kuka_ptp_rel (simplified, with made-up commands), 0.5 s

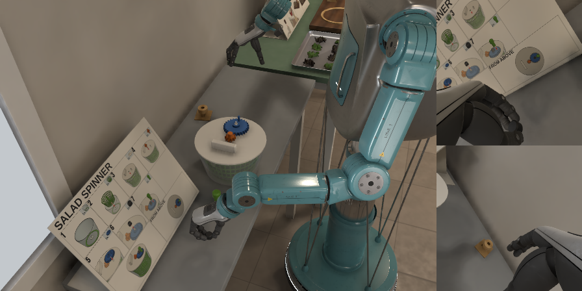R joints 83 66 -108 132 31 -65 84, 395 -251 217, 0 0 -100, 100 0 0, 94, tips 15 -8 124, 24 101 126, 6 101 125. L joints 13 23 0 80 25 -55 -4, 494 370 51, 0 0 -100, -100 0 0, 11, tips 15 -33 124, 24 -60 125, 6 -60 124. Torso joints 483. Base. Camera 371 1077 1006, 8 -74 -66, -100 -6 -6

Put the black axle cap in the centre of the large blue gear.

R: PTP_REL {A1 0.03, A2 0.00, A3 0.02, A4 -0.03, A5 0.07, A6 0.01, A7 -0.05}
R: GRIP(93.7)
L: PTP_REL {A1 0.50, A2 -0.66, A3 -1.00, A4 21.25, A5 -4.82, A6 -19.81, A7 9.90}
L: GRIP(0.0)
